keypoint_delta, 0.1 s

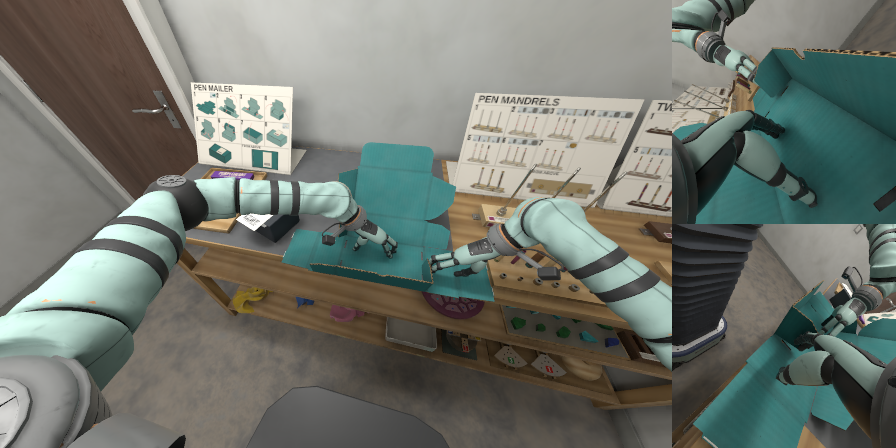R 277 481 267, 12 99 -3, -98 12 18, 48, tips 13 49 97, 18 110 90, 4 109 91. L 83 502 355, 5 100 9, -97 3 23, 81, tips 12 9 104, 18 -86 105, 3 -88 105. Base. Camera 1354, -3 74 67, 100 4 0

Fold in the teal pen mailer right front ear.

R478502513506499513495500498t498500500i500500500m499501499 L499509501498500500498501499t501500500i500497499m500499500 B500500500
